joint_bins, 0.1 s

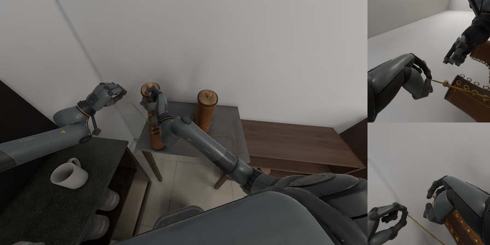R joints 13 19 -31 121 137 37 -51, 591 30 294, 69 72 -2, 68 -64 35, 3, tips 17 33 107, 25 61 109, 6 44 75, -13 40 67. L joints 62 76 -86 106 57 46 -2, 623 110 307, 64 -70 -32, 13 51 -85, 0, tips 17 -39 108, 24 -51 110, 6 -45 65, -13 -42 58. Torso joints 633. Base. Camera 125 -20 629, 62 -17 -76, -27 -96 0

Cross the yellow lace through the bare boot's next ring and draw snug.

130 128 130 127 133 122 134 7 128 128 128 128 128 128 128 128 128 128 128 128 133 129 130 126 119 128 129 0 128 128 128 128 128 128 128 128 128 128 128 128 128 128 128 128
